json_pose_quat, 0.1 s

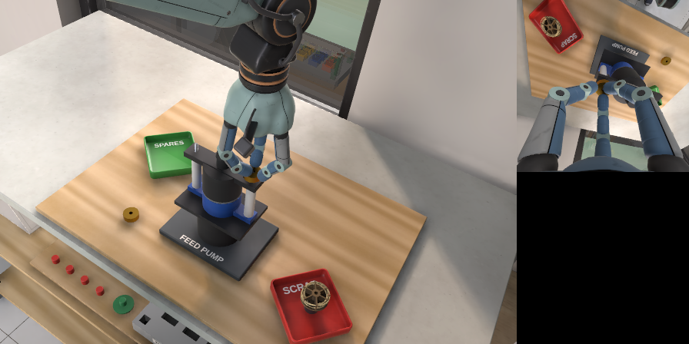R 438 -223 212, 1 -1 -100, 31 95 0, 11, tips 0 -17 147, 12 3 144, -10 6 144. Camera -19 -392 689, 67 24 -71, 41 -91 9
{"arm": {"position": [0.438, -0.223, 0.212], "rotation": [0.007, 0.155, 0.988, -0.002], "gripper": 0.011, "thumb": [0.000, -0.017, 0.147], "index": [0.012, 0.003, 0.144], "middle": [-0.010, 0.006, 0.144]}}

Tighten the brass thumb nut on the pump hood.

{"arm": {"position": [0.439, -0.222, 0.208], "rotation": [0.004, 0.406, 0.914, 0.001], "gripper": 0.024, "thumb": [0.000, -0.018, 0.147], "index": [0.018, 0.013, 0.149], "middle": [-0.017, 0.010, 0.148]}}
